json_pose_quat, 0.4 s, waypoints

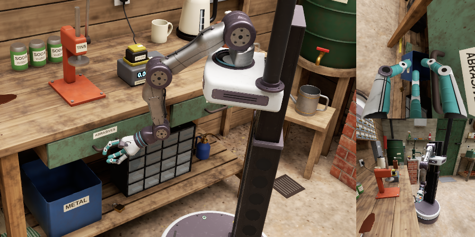R 459 89 726, 80 17 -58, 37 -89 25, 21, tips 0 -17 123, 16 9 124, -14 8 123. Camera 76 1545 1865, 8 -84 -54, -99 -15 8
{"arm": {"position": [0.459, 0.089, 0.726], "rotation": [0.024, 0.858, 0.231, 0.458], "gripper": 0.021, "thumb": [0.000, -0.017, 0.123], "index": [0.016, 0.009, 0.124], "middle": [-0.014, 0.008, 0.123]}}

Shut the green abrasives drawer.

{"arm": {"position": [0.451, 0.099, 0.726], "rotation": [0.014, 0.858, 0.240, 0.453], "gripper": 0.027, "thumb": [0.000, -0.020, 0.123], "index": [0.022, 0.013, 0.125], "middle": [-0.017, 0.010, 0.123]}}
